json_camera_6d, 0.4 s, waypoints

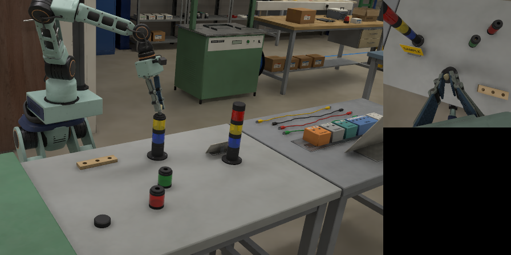R -126 -86 1652, 22 95 24, -47 32 -83, 15. Camera 787, 8 -92 -39
{"arm": {"position": [-0.126, -0.086, 1.652], "rotation": [0.857, -0.071, -0.510, -0.465, 0.317, -0.826], "gripper": 0.015}}

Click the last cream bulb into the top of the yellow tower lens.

{"arm": {"position": [-0.127, -0.077, 1.656], "rotation": [0.858, -0.071, -0.509, -0.465, 0.317, -0.827], "gripper": 0.000}}
